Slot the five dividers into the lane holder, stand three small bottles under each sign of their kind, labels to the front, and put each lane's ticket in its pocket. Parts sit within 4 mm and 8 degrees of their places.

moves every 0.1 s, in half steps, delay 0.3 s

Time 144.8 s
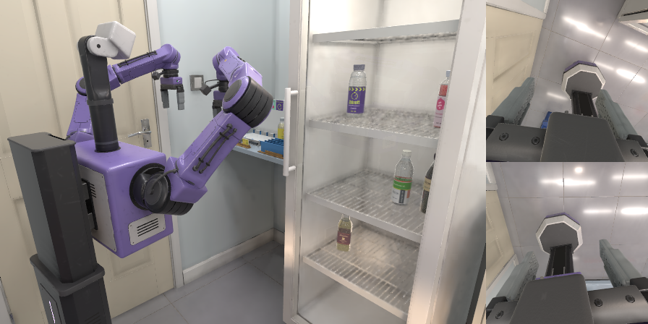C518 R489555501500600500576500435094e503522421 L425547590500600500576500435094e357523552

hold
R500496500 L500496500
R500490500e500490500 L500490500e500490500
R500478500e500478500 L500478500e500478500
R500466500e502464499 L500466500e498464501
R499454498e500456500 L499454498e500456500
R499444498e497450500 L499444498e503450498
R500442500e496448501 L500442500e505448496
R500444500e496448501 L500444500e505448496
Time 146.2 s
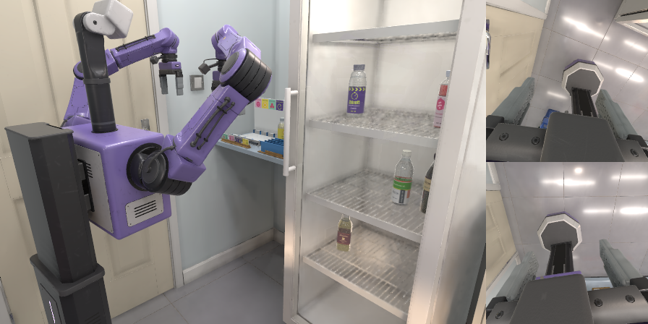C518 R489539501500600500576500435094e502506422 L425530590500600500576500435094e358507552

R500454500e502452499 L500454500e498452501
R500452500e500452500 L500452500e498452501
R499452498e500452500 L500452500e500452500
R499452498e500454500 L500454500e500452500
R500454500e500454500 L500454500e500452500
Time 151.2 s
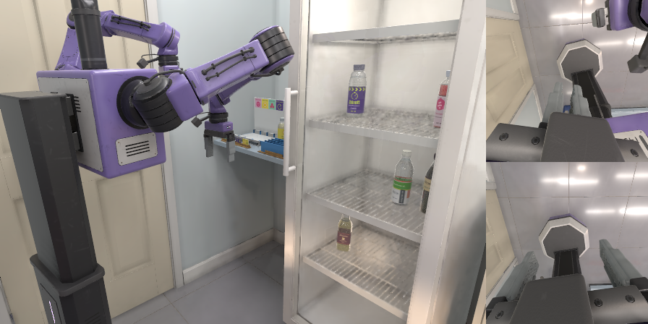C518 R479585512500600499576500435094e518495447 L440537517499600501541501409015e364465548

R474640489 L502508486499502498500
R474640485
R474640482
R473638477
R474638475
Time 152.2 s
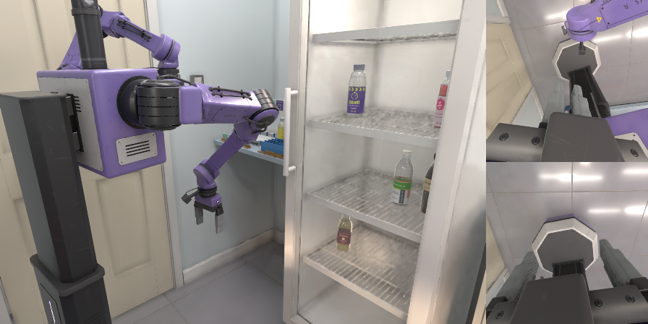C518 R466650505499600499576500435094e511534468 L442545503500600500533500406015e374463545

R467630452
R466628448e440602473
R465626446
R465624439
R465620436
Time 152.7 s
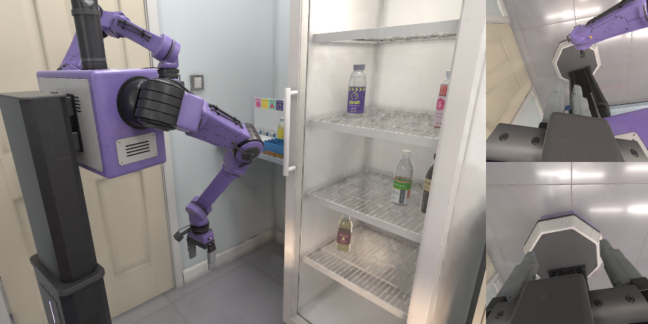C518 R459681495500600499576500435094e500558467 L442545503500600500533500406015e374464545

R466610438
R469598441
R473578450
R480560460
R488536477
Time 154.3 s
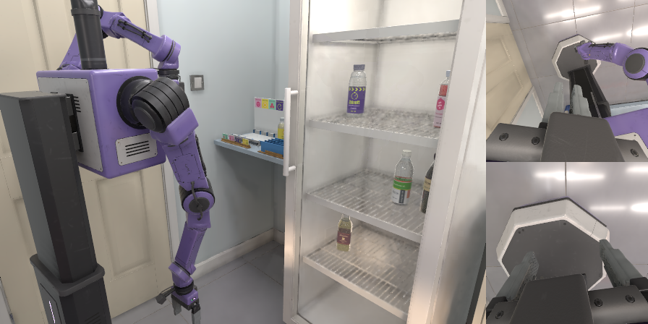C518 R446722473500600500576500435094e467589451 L442546503499600499532500405015e375464544

L494586559493514500500e529480439
L497578580498510494500e528482437
L499562593504508489500e525484439
L500544597510506487500e519486446
L500528587513506488500e515490454
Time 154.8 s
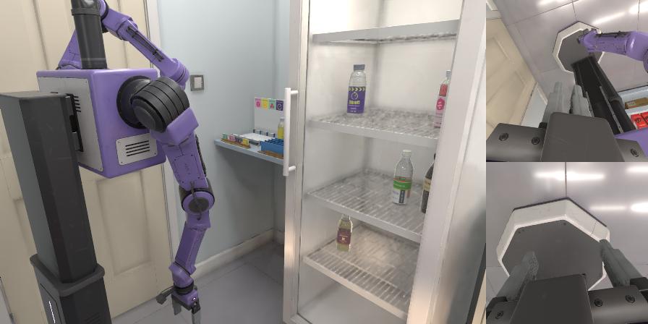C518 R446722473500600500576500435094e466589451 L440564510491599492521494402015e381459534

L499516566513504490500e509492466
L497508537e506496478
L499502516505502496500e503496490
Le500498497
hold
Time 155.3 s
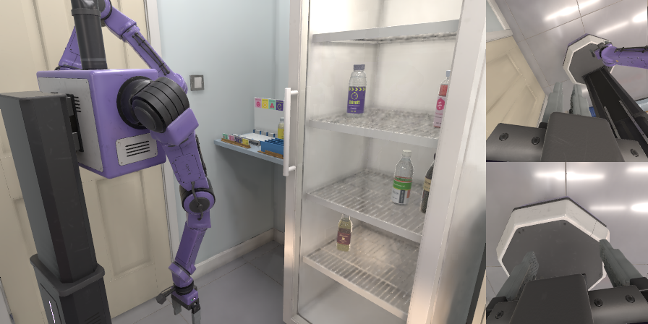C518 R446722473500600500576500435094e467589451 L440574530499600498516498401015e386457523

hold
hold
B504500503
B512500509
B521500516
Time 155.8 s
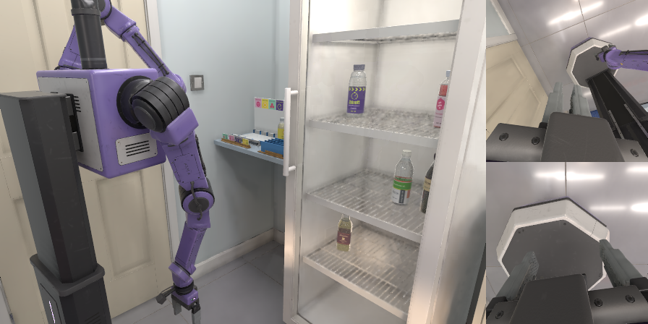C518 R446722473500600500576500435094e466588451 L440575532500600500515500401015e386456522

B530501522
B538501529
L501502504 B545501533
B551502537
B557502543
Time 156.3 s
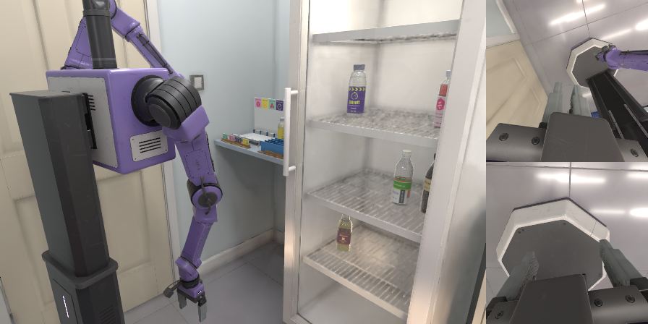C518 R451722484500600500579500439094e471588460 L442575541500600500520500402015e388456527

B563503546
B567503548
B569503550
B571503551
B572504553
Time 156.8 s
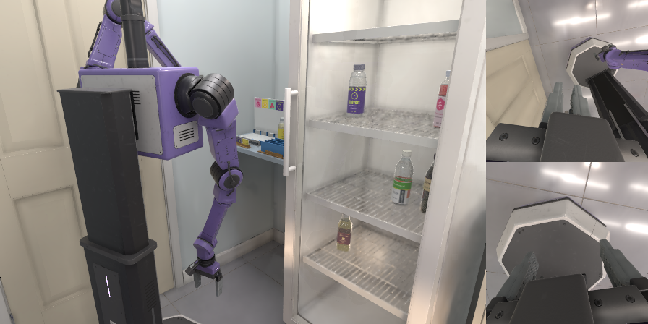C518 R462722512500600500587500450094e486588493 L445575567500600500533500406015e394456548

B571504553
B569504551
B567503547
B564503545
B559503542
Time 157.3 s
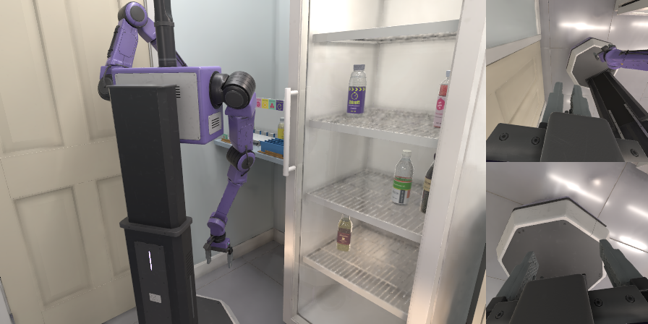C518 R471722558500600500595500470094e498588541 L442575609500600500552500415015e396456576

B553502539
B546502533
B539502528
B531501522
B523501515
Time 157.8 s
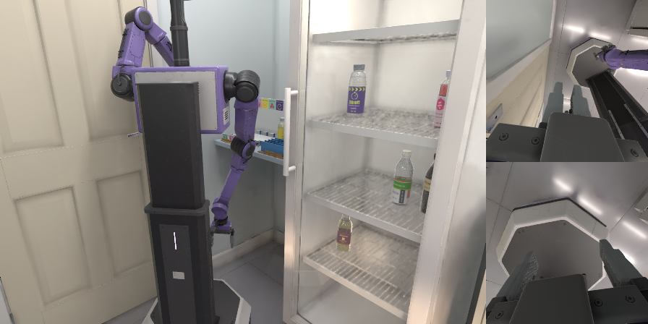C518 R471722595500600500599500486094e500588583 L435575641500600500565500424015e394456601

L502498496 B514501510
B506501505
B501501498
B500501491
B500501483
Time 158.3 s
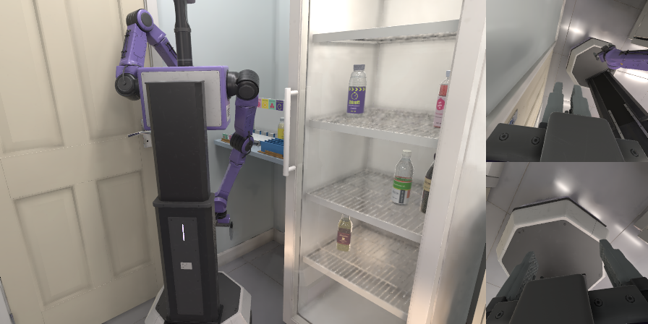C518 R469722609500600500600500492094e499588602 L430575653500600500570500429015e392456613

B500501475
B500501468
B500501460
R502500499 B500501453
B500501447
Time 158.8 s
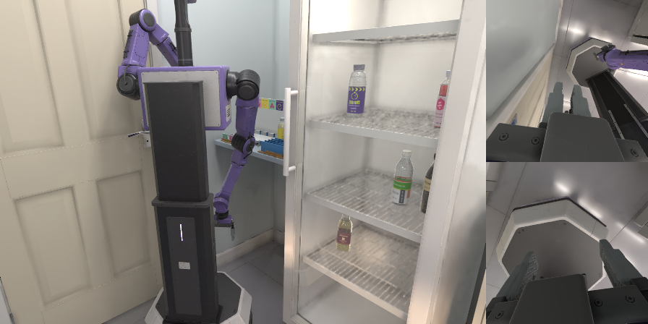C518 R472722608500600500599500486094e501588600 L436575653500600500566500425015e395456615

L502500499 B500501441
L503500500 B500501436
B500501431
B501501427
B501501422
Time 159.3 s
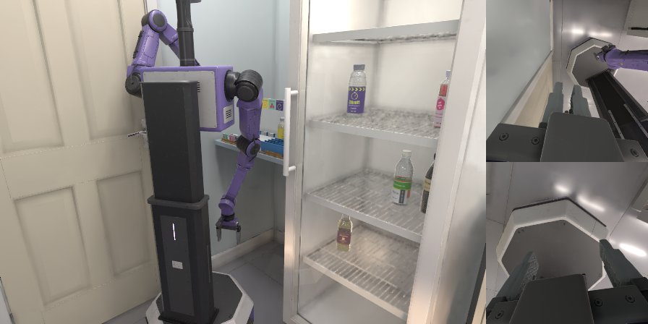C518 R480722601500600500595500467094e507588589 L454575653500600500550500413015e405456623

B501501419
B500501417
B501501416
B501501415
B501501414
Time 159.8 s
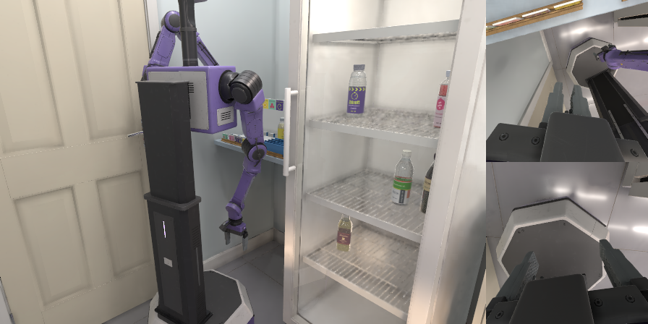C518 R490722589500600500582500442094e512588570 L479575646500600500524500403015e424456631

B501501415
B501501417
B501501418
B501501420
B501501424
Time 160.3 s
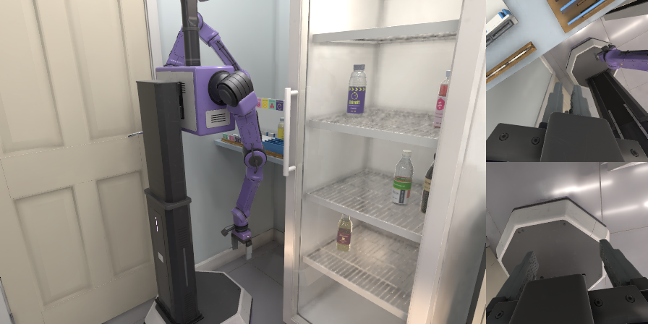C518 R496722573500600500560500420094e511588548 L504575631500600500493500400015e446456633

B501501428
B501501432
B501501437
B501501443
B501501449
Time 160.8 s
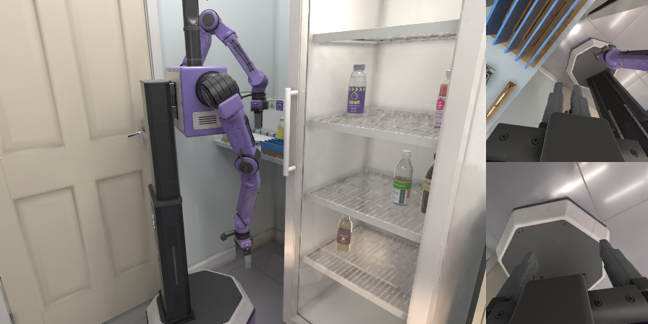C518 R497722557500600500535500406094e505588529 L521575611500600500465500406015e467456629

B501502455
B501502462
B501502470
L498500501 B500502477
B500502484
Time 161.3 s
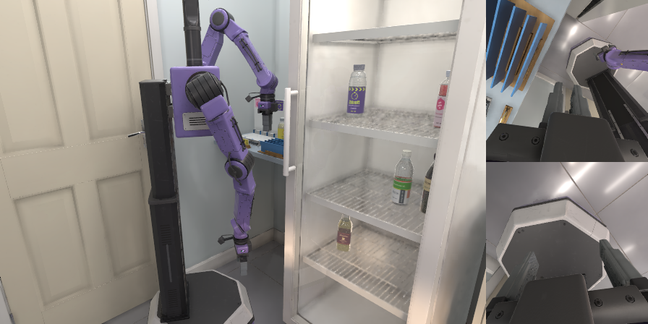C518 R496722547500600500517500401094e497589517 L528575596500600500448500414015e480456623

L500500503 B500502492
hold
hold
L500500500
hold
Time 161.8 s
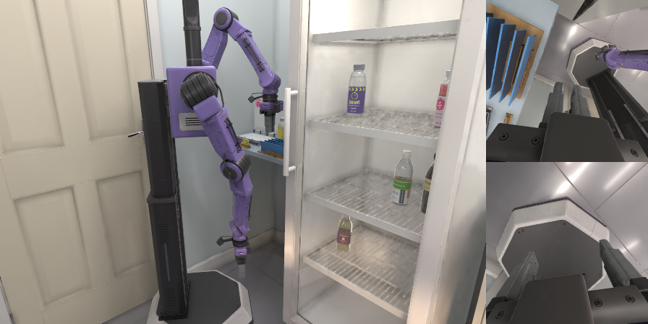C518 R494722543500600500510500400094e493589513 L531575589500600500442500419015e485456620

hold
L504506522500502500500 B500500500
L511514549502506499500
L520526584502510499500
L528532611503514498500
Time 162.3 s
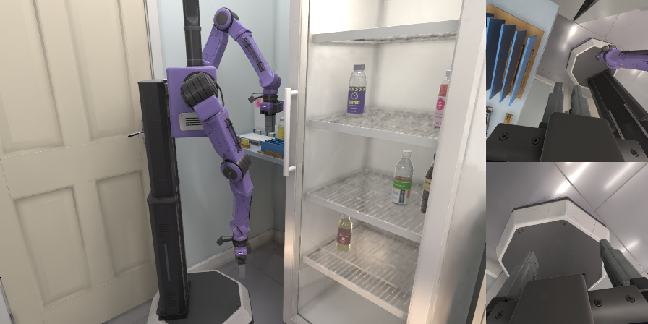C518 R495722543500600500509500400094e493588513 L531575589500600500442500419015e485456620

L529536630505516496500
L531538636505518496500
L531540639505518496500
L533540638505518496500
L532540633505518496500
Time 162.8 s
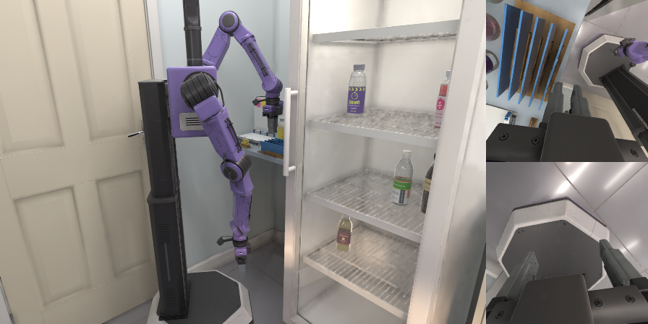C518 R495722543500600500509500400094e494588513 L536581612502600501434502425015e489458629

L529538626505516496500
L522534600505512496500
L517526570505508496500
L511514534
L504506512
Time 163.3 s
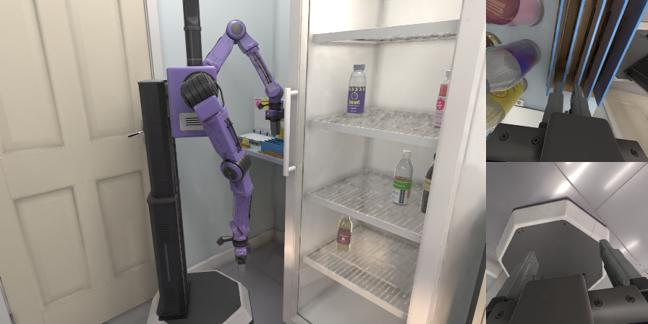C518 R495722543500600500509500400094e493588513 L543591642504600503425505434015e494465647

hold
hold
L503512500
L503524500
L504530499
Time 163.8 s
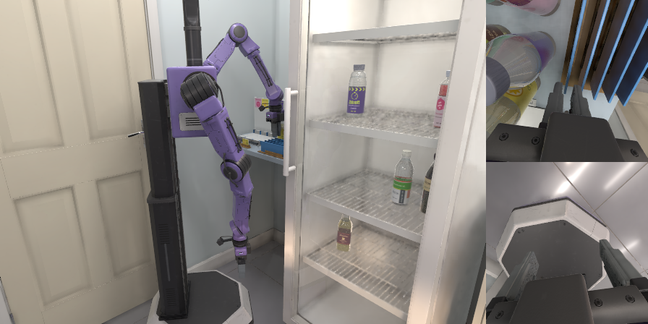C518 R495722543500600500509500400094e493588513 L545593648505600505423507437015e496469651

L504528499
L502518499
L500508500500500500485
hold
hold
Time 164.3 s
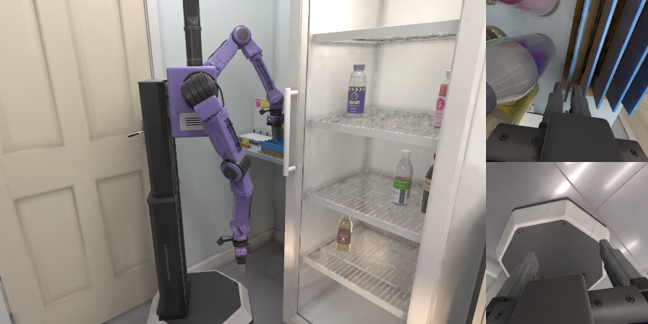C518 R495722543500600500509500400094e493588513 L546599648505600505423507436015e499471650

hold
hold
hold
L503496500
L504474502
L504446502
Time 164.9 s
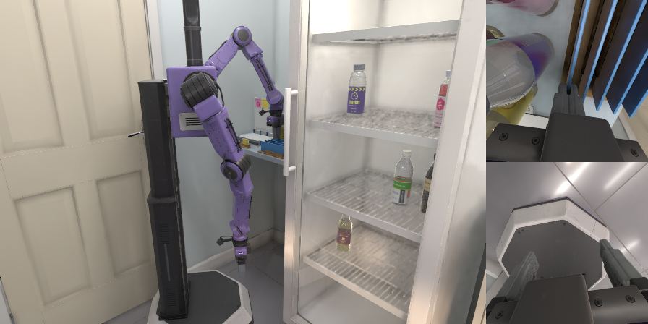C518 R495722543500600500509500400094e493588513 L545599648505600505423507437003e500472650

L502418503
L494408505
L465426516e420462522
L432456536
L397486556498498501500
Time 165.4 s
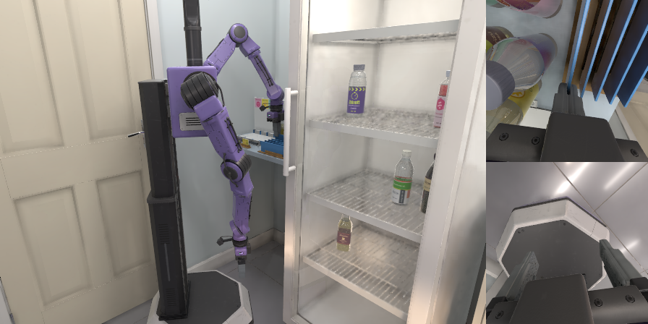C518 R495722543500600500509500400094e493588513 L546591648505600505423507436003e494468651

L376502567498496501500e410476517
L363510567498486501500e441464464
L363510570500470503500e477458422
L373508584500440503500e497470430
L388508601500412503500
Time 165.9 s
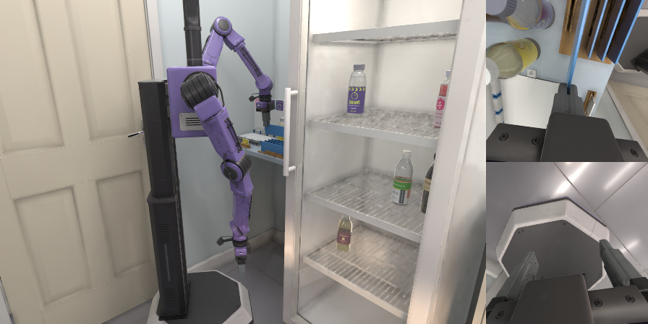C518 R495722543500600500509500400094e494589513 L529581657506600504424507436003e474460657

L408510621498394504500
L421512636495388504500e515518536
L434512646495386504500e529528549
L441512646497388502500e541536552
L448512638498394501500e540542557
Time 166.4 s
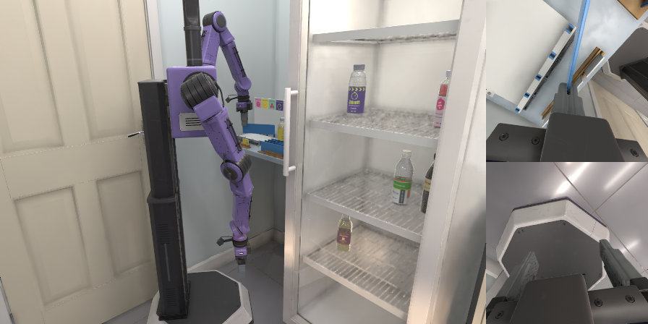C518 R495722543500600500509500400094e493589513 L502584677503600504464505407003e470455649

L454516626499404498500e530546560
L465524593499430498500
L477530560500456500500
L489522528
hold
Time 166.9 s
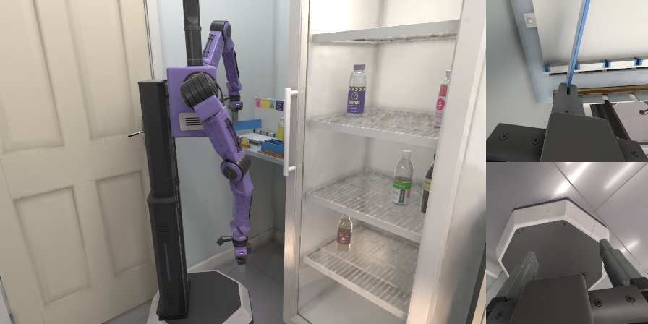C518 R495722543500600500509500400094e493588513 L489587708500600500547500412003e476463661

hold
hold
hold
L504506505
L510510507
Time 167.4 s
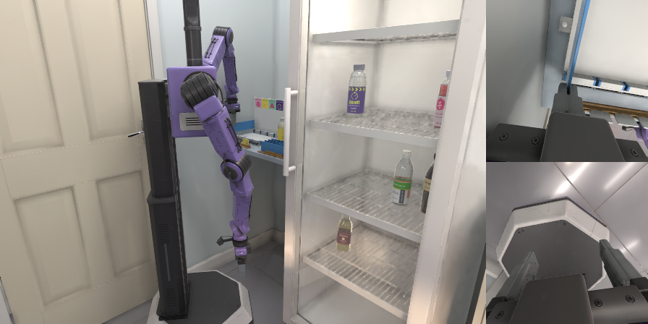C518 R495722543500600500509500400094e493588513 L486591716500600500563500423003e478468667

L509522506
L507530502
L500538500
L500534500
L500524500
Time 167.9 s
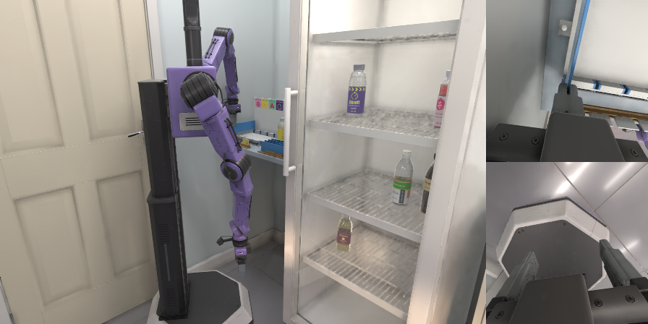C518 R495722543500600500509500400094e493588513 L487593717500600500563500423003e479470668

hold
hold
hold
L500502500499498498500
hold
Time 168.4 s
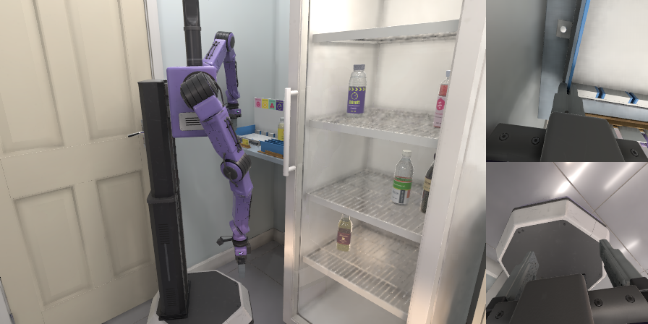C518 R495722543500600500509500400094e493588513 L487599717500600500563500423003e480474672

hold
L499502498500500500512
hold
hold
hold
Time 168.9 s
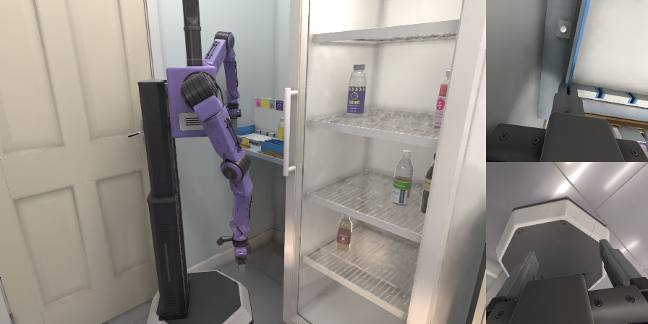C518 R495722543500600500509500400094e493589513 L487599717500600500564500423003e479474672

L502494499
L502476496500502500500
L509456488500508500500
L532448456500524500500
L557456423502542499500
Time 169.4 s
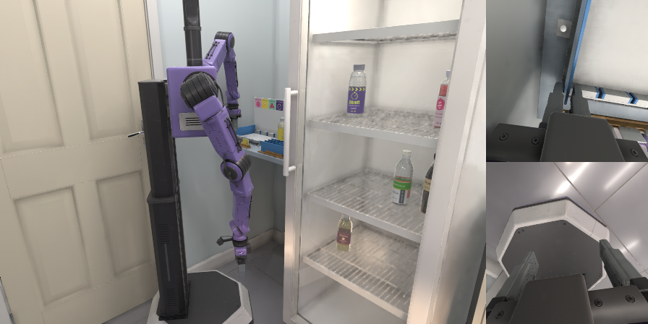C518 R495722543500600500509500400094e494589513 L487599717500600500564500423015e479474672

L577474396500558500500
L587492386500566500500
L589502382498568501500
L589506382500568500500
L588504380499568498500
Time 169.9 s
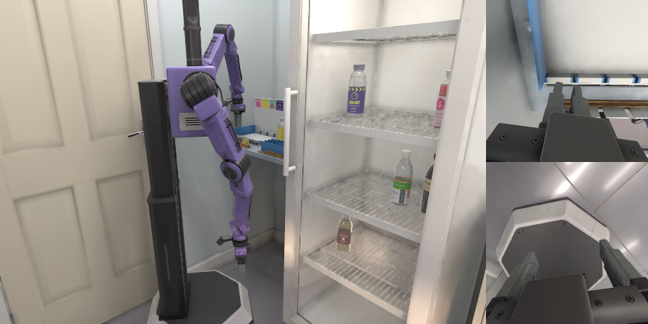C518 R495722543500600500509500400094e493588513 L496590705500600500544500410015e480465661

L589504379499568498500
L589504379497568500500
L589504379500568500500
L591504380499568498500
L591504380499568498500
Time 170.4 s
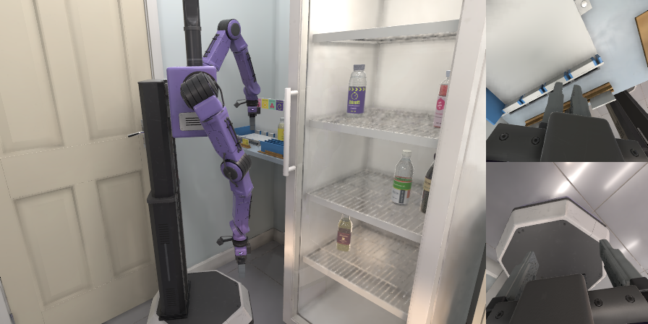C518 R495722543500600500509500400094e494588513 L516591678500600500491500400015e488462649

L587504383497566500500e539516451
L582506392499560498500
L564508415499546498500
L544510442499532498500
L524508472499518498500
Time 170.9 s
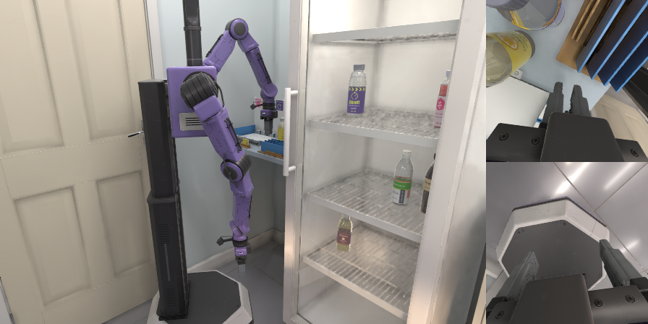C518 R495722543500600500509500400094e494589513 L537592651500600501441500420015e497464636

hold
hold
hold
hold
L500514500
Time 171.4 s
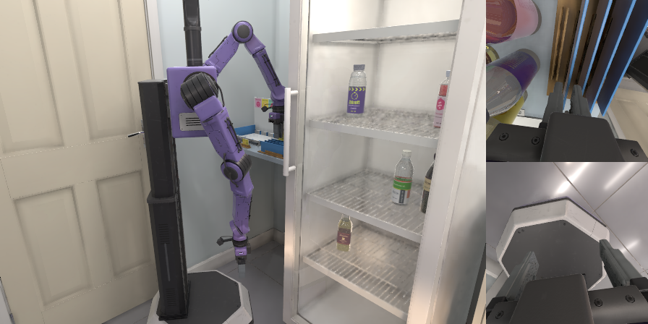C518 R495722543500600500509500400094e494589513 L546594638500600501423500437015e502467631

L500530500
L497540500
L497536500
L497522500
L500510500500500500485
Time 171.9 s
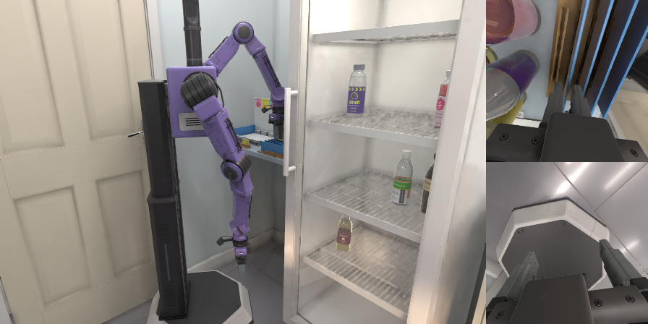C518 R495722543500600500509500400094e494589513 L546595638501600500423501436015e503469632

hold
hold
hold
L500494500
L500474500
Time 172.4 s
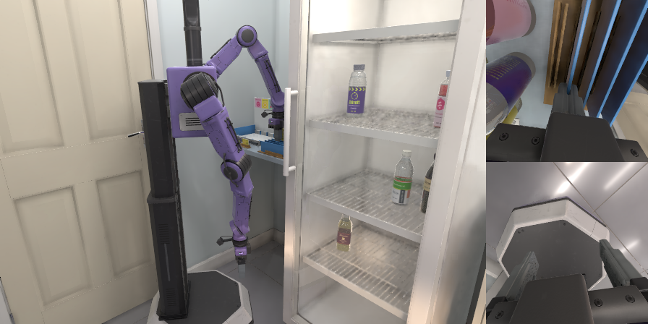C518 R495722543500600500509500400094e494589513 L546601638500600500423500436003e506472632

L500448500
L500418500
L495404504
L479420518
L455452541
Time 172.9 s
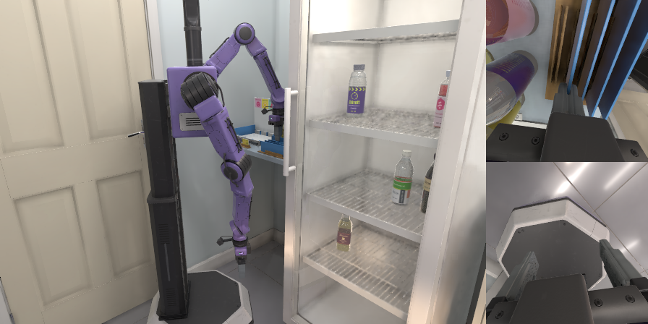C518 R495722543500600500509500400094e494589513 L546595638500600500423500436003e504469632

L429486568498498501500
L407506589498494501500
L394516602498482501500
L389518602501468502500
L388518601501444502500
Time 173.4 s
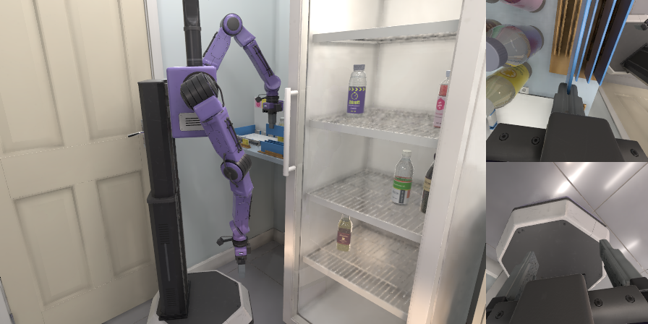C518 R495722543500600500509500400094e494589513 L539582645501600500423501436003e490459635

L391518601501424502500
L399520605501406502500e485504531
L410520614501394502500
L435518623502386503500
L459518630502386503500
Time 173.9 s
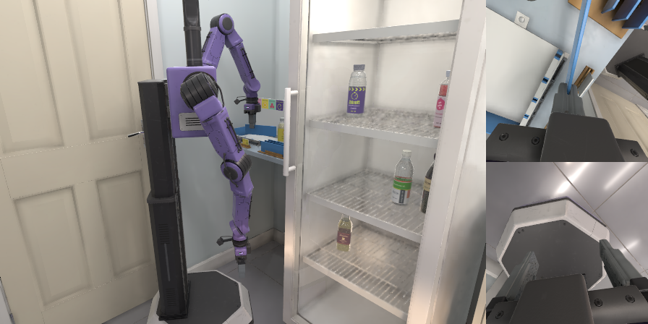C518 R495722543500600500509500400094e494589513 L512586670501600499454499411003e479458647

L485518631502392503500
L503516625503404500500
L511514599503426500500
L511510569502450499500
L506506535502472499500
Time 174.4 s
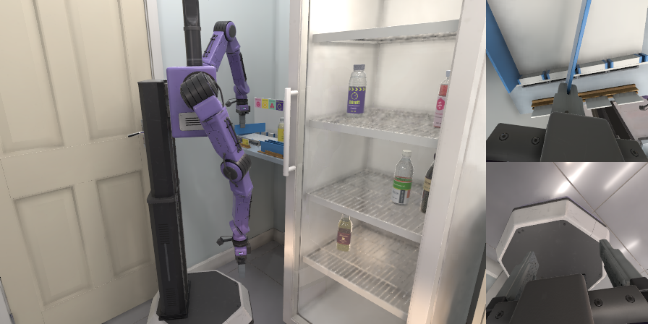C518 R495722543500600500509500400094e494588513 L500590695500600499530499405003e481463657

hold
hold
hold
hold
L504502505
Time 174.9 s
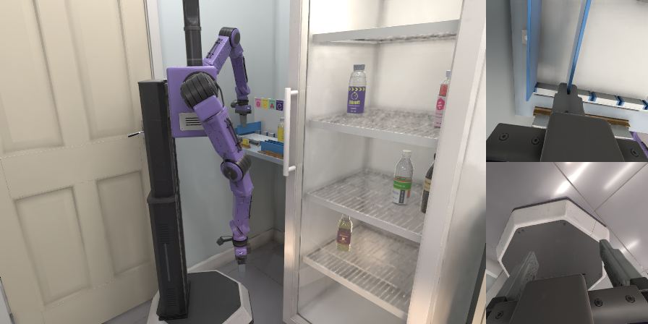C518 R495722543500600500509500400094e494589513 L502593710500600500564499423003e486470663

L508508507500502500500
L506520505
L504532502
L502536499
L500534500
L499522498
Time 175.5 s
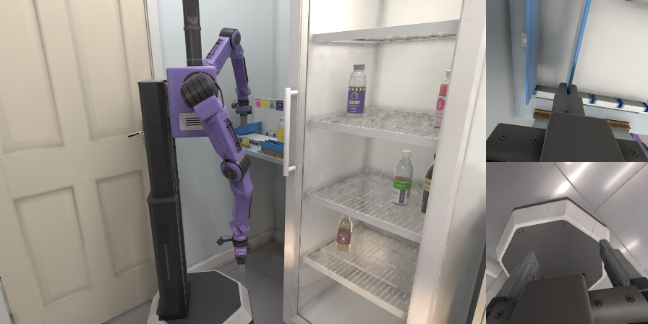C518 R495722543500600500509500400094e493589513 L503594710500600500563500423003e487471664

L499510498
hold
hold
hold
L500502500500500500512
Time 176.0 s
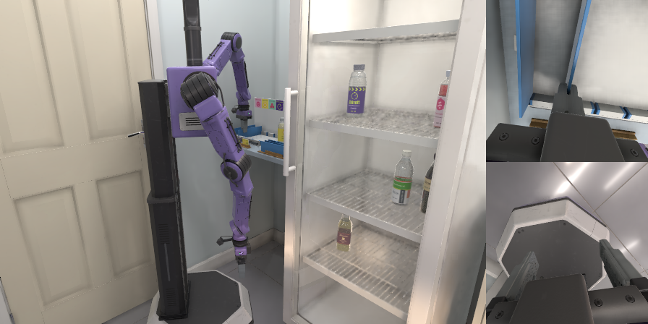C518 R495722543500600500509500400094e494588513 L503601711500600500563500423003e488475668

hold
hold
hold
L500494500
L502472499
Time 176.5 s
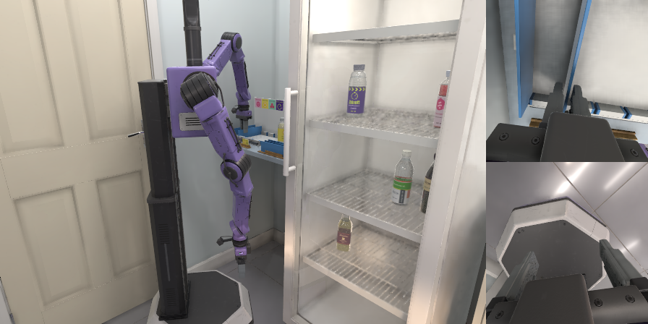C518 R495722543500600500509500400094e493589513 L503601710500600500563500423015e488475668

L506448491500504500500
L520432460500522500500
L537432425500544500500
L553454391500564500500
L563482371500576500500
